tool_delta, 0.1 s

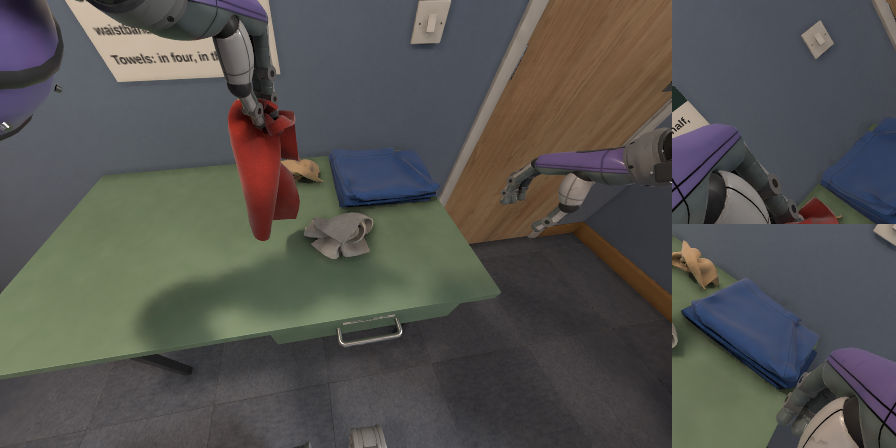R 328 278 276, -7 100 -2, -25 0 97, 51, tips 15 14 124, 21 80 126, 4 80 126, -13 80 121. L -87 113 290, 5 97 25, -19 26 -95, 4, tips 11 -31 125, 23 -48 125, 4 -52 127, -13 -48 122. Base. Head -9 49. Camera 1246, 0 75 66, 100 0 0

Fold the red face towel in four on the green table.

R500500500t500500500r500500500 L500500500500500500496t506476492i497510496m501508496r500501499 B501535500
